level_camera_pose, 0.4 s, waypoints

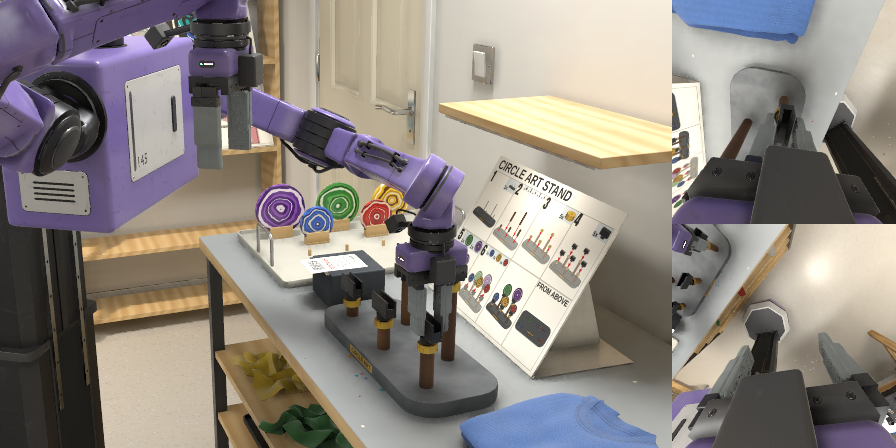R -134 236 1047, 0 100 0, -23 0 -97, 94. L 138 533 1200, 0 100 0, -93 0 -37, 28. Base. Camera 665, 0 30 95, 100 0 0
R467559512500600500477500403094 L535633550500600500407500463028 B500500500

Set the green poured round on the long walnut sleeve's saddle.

R466559512 L534633550500600500407500463033
